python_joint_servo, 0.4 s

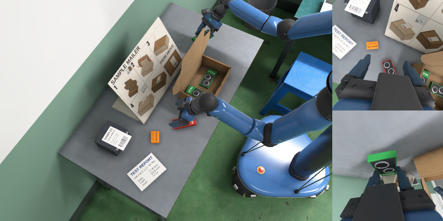R joints 5 36 60 36 -82 111, 705 -144 872, 29 56 -78, -89 45 0, 49. L joints 15 11 115 0 -91 0, 576 347 943, 55 15 -82, 26 -97 0, 94. Torso joints 654. Base. Camera 284 843 2180, 25 -36 -90, -86 -51 -3
right.servo_j([0.096, 0.631, 1.052, 0.635, -1.427, 1.937])
right.gripper.move(0.049)
left.servo_j([0.259, 0.195, 2.003, 0.001, -1.590, 0.003])
left.gripper.move(0.094)
torso.move(0.654)
base.move(0.000, 0.000, 0.000)

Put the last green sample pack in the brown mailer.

right.servo_j([0.107, 0.491, 1.382, 0.646, -1.624, 1.991])
right.gripper.move(0.041)
left.servo_j([0.260, 0.194, 2.005, 0.002, -1.590, 0.003])
